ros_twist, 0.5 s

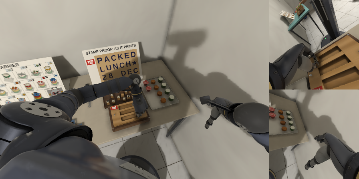R 458 -146 261, 0 0 -100, 100 0 0, 96, tips 15 -12 123, 21 106 124, 4 106 125, -13 107 122, -28 104 102. L 384 169 76, 0 0 -100, 67 74 0, 6, tips 15 -32 124, 16 -61 125, 7 -45 63, -10 -43 56, -22 -41 51. Base. Head 29 52. Camera 115 37 709, 53 30 -79, 49 -87 0

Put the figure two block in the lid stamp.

right_twist: {linear: {x: 0.000, y: 0.000, z: 0.000}, angular: {x: 0.00, y: 0.00, z: 0.00}}
right_gripper: {position: 0.096}
right_thumb: {thumb_x: 0.000, thumb_y: 0.000, thumb_z: 0.000}
right_index: {index_x: 0.000, index_y: 0.000, index_z: 0.000}
right_middle: {middle_x: 0.000, middle_y: 0.000, middle_z: 0.000}
right_ring: {ring_x: 0.000, ring_y: 0.000, ring_z: 0.000}
right_little: {little_x: 0.000, little_y: 0.000, little_z: 0.000}
left_twist: {linear: {x: 0.004, y: 0.002, z: 0.026}, angular: {x: 0.00, y: -0.01, z: 0.07}}
left_gripper: {position: 0.013}
left_thumb: {thumb_x: 0.000, thumb_y: 0.008, thumb_z: 0.000}
left_index: {index_x: 0.000, index_y: -0.014, index_z: 0.001}
left_middle: {middle_x: 0.000, middle_y: 0.000, middle_z: 0.004}
left_ring: {ring_x: 0.000, ring_y: 0.003, ring_z: 0.005}
left_little: {little_x: 0.001, little_y: 0.002, little_z: 0.004}
cmd_vel: {linear: {x: 0.000, y: 0.000}, angular: {z: 0.000}}
head: {pan: 0.00, tilt: 0.00}
